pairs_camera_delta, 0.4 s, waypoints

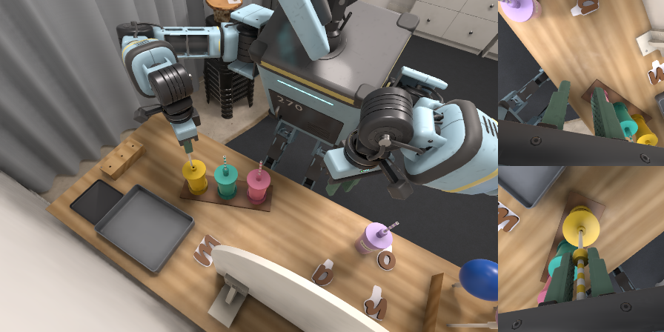R -172 -57 698, -5 54 84, -45 -76 46, 18. L 194 46 542, -3 55 84, -97 19 -16, 28. Base. Camera 814, 4 -54 -84

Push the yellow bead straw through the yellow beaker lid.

R: position x=+2 y=+7 z=+14 rotation rx=+0.1 ry=+0.4 rz=-0.3 grip=-3 | L: position x=+0 y=+0 z=+0
